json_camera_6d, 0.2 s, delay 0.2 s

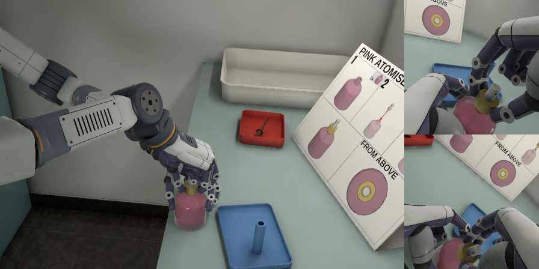R -23 101 870, -5 84 54, 97 -8 22, 24, tips 15 29 124, 24 68 125, 6 67 125, -10 40 66, -22 40 59. L -24 141 896, 2 87 -48, -100 -1 -5, 58, tips 16 -11 124, 23 -84 125, 7 -85 125, -10 -43 56, -22 -42 51. Camera 1449, 4 -84 -54
{"right": {"position": [-0.023, 0.101, 0.870], "rotation": [-0.227, -0.534, 0.815, 0.973, -0.081, 0.218], "gripper": 0.024, "thumb": [0.015, 0.029, 0.124], "index": [0.024, 0.068, 0.125], "middle": [0.006, 0.067, 0.125], "ring": [-0.010, 0.040, 0.066], "little": [-0.022, 0.040, 0.059]}, "left": {"position": [-0.024, 0.141, 0.896], "rotation": [0.050, -0.485, -0.873, -0.999, -0.009, -0.052], "gripper": 0.058, "thumb": [0.016, -0.011, 0.124], "index": [0.023, -0.084, 0.125], "middle": [0.007, -0.085, 0.125], "ring": [-0.010, -0.043, 0.056], "little": [-0.022, -0.042, 0.051]}}

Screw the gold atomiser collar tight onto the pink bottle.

{"right": {"position": [-0.022, 0.101, 0.872], "rotation": [0.616, -0.403, 0.677, 0.786, 0.361, -0.501], "gripper": 0.005, "thumb": [0.019, 0.064, 0.108], "index": [0.021, 0.046, 0.118], "middle": [0.005, 0.047, 0.117], "ring": [-0.010, 0.040, 0.060], "little": [-0.021, 0.041, 0.056]}, "left": {"position": [-0.024, 0.141, 0.896], "rotation": [0.050, -0.485, -0.873, -0.999, -0.009, -0.052], "gripper": 0.043, "thumb": [0.017, -0.035, 0.121], "index": [0.022, -0.072, 0.125], "middle": [0.007, -0.071, 0.123], "ring": [-0.011, -0.043, 0.056], "little": [-0.021, -0.041, 0.052]}}
